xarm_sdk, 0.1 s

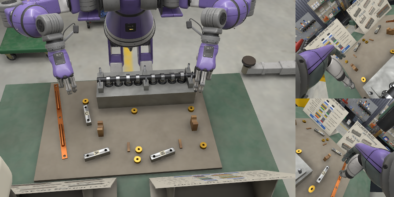R 514 -237 215, -1 0 -100, 97 24 -1, 32, tips 15 24 124, 24 71 125, 6 71 125, -10 40 66. L 519 234 215, 0 -1 -100, -97 25 0, 93, tips 15 8 124, 24 -100 126, 7 -101 125, -10 -40 66. Base. Camera 1272 -35 1001, -65 7 -76, 9 100 1
right.set_servo_cartesian([514.1, -236.9, 214.5, -179.7, 0.0, 104.0])
right.set_gripper_position(284)
right.move_thumb(14.9, 23.6, 124.3)
right.move_index(23.6, 70.7, 125.4)
right.move_middle(6.1, 70.8, 125.4)
right.move_ring(-9.9, 40.2, 65.7)
left.set_servo_cartesian([519.2, 234.0, 215.3, 180.0, -0.4, -104.8])
left.set_gripper_position(822)
left.move_thumb(15.4, 7.5, 124.3)
left.move_index(23.7, -99.8, 126.2)
left.move_middle(6.6, -100.9, 125.3)
left.move_ring(-9.8, -40.1, 65.9)
base.move(0.0, 0.0, 0.0)

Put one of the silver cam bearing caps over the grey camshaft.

right.set_servo_cartesian([514.9, -239.3, 213.6, -179.7, -0.2, 104.0])
right.set_gripper_position(285)
right.move_thumb(15.1, 23.9, 124.5)
right.move_middle(6.1, 70.6, 125.3)
right.move_ring(-9.9, 40.5, 65.0)
left.set_servo_cartesian([520.0, 231.4, 215.5, 179.8, -0.2, -104.8])
left.set_gripper_position(825)
left.move_thumb(15.5, 7.6, 124.3)
left.move_index(23.8, -101.6, 125.6)
left.move_middle(6.6, -101.1, 125.3)
left.move_ring(-9.8, -40.1, 65.4)
base.move(8.6, -23.8, -0.1)
